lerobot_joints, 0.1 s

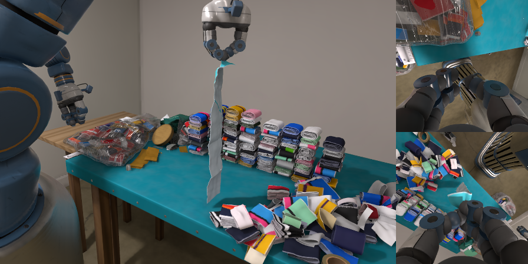R joints 3 24 7 78 -24 80 -117, 507 -246 1187, 0 0 -100, -58 82 0, 0, tips 0 -5 110, 16 5 112, -17 7 114. L joints 21 43 1 88 4 52 62, 499 266 935, -3 -42 -91, -8 -90 42, 8, tips 0 16 116, 15 -14 117, -15 -14 117. Torso joints 224. Camera -112 -516 1231, 83 44 -33, 48 -88 5
{"right_j1.pos": 2.8, "right_j2.pos": 24.5, "right_j3.pos": 7.3, "right_j4.pos": 78.3, "right_j5.pos": -23.5, "right_j6.pos": 79.8, "right_j7.pos": -116.5, "right_grip.pos": 0, "right_thumb_x.pos": 0.0, "right_thumb_y.pos": -5.3, "right_thumb_z.pos": 109.7, "right_index_x.pos": 15.7, "right_index_y.pos": 5.2, "right_index_z.pos": 112.0, "right_middle_x.pos": -16.9, "right_middle_y.pos": 7.4, "right_middle_z.pos": 113.6, "left_j1.pos": 21.3, "left_j2.pos": 43.5, "left_j3.pos": 0.9, "left_j4.pos": 88.3, "left_j5.pos": 4.0, "left_j6.pos": 51.6, "left_j7.pos": 62.2, "left_grip.pos": 7, "left_thumb_x.pos": 0.0, "left_thumb_y.pos": 15.8, "left_thumb_z.pos": 116.0, "left_index_x.pos": 15.2, "left_index_y.pos": -14.3, "left_index_z.pos": 116.9, "left_middle_x.pos": -15.2, "left_middle_y.pos": -14.3, "left_middle_z.pos": 116.9, "t1.pos": 224.4}

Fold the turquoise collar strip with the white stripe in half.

{"right_j1.pos": 2.6, "right_j2.pos": 23.7, "right_j3.pos": 7.4, "right_j4.pos": 80.0, "right_j5.pos": -23.5, "right_j6.pos": 79.1, "right_j7.pos": -115.8, "right_grip.pos": 0, "right_thumb_x.pos": 0.0, "right_thumb_y.pos": -0.2, "right_thumb_z.pos": 105.3, "right_index_x.pos": 15.1, "right_index_y.pos": 1.2, "right_index_z.pos": 108.9, "right_middle_x.pos": -14.9, "right_middle_y.pos": 0.3, "right_middle_z.pos": 108.4, "left_j1.pos": 21.3, "left_j2.pos": 43.5, "left_j3.pos": 0.9, "left_j4.pos": 88.3, "left_j5.pos": 4.0, "left_j6.pos": 51.6, "left_j7.pos": 62.2, "left_grip.pos": 7, "left_thumb_x.pos": 0.0, "left_thumb_y.pos": 16.1, "left_thumb_z.pos": 116.1, "left_index_x.pos": 15.2, "left_index_y.pos": -14.7, "left_index_z.pos": 117.1, "left_middle_x.pos": -15.2, "left_middle_y.pos": -14.7, "left_middle_z.pos": 117.1, "t1.pos": 224.4}
